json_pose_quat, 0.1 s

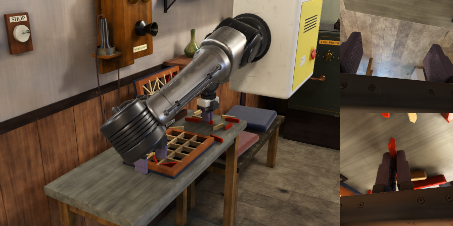R 384 -338 38, 0 0 -100, -30 -95 0, 7. L 260 300 139, -1 -1 -100, 1 -100 1, 94. Camera -315 1119 668, 49 -80 -35, -85 -53 -1
{"right": {"position": [0.384, -0.338, 0.038], "rotation": [0.000, -0.988, 0.152, -0.002], "gripper": 0.007}, "left": {"position": [0.260, 0.300, 0.139], "rotation": [0.005, 1.000, 0.003, -0.003], "gripper": 0.094}}

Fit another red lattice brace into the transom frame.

{"right": {"position": [0.385, -0.318, 0.062], "rotation": [0.000, -0.993, 0.119, -0.002], "gripper": 0.000}}
